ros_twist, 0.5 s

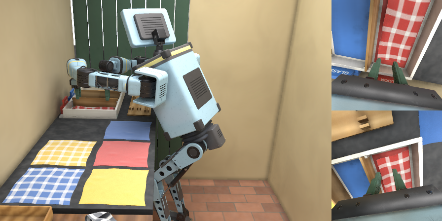R 471 50 902, -1 0 -100, -45 89 0, 32. L 637 136 907, 1 -2 -100, -44 90 -2, 32. Base. Camera -699 1609 1569, 40 -84 -36, -90 -44 3

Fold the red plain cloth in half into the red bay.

right_twist: {linear: {x: -0.047, y: 0.109, z: 0.016}, angular: {x: 0.01, y: -0.01, z: -0.05}}
right_gripper: {position: 0.049}
left_twist: {linear: {x: -0.042, y: 0.106, z: 0.007}, angular: {x: 0.02, y: 0.02, z: -0.05}}
left_gripper: {position: 0.049}
cmd_vel: {linear: {x: 0.000, y: 0.000}, angular: {z: 0.000}}
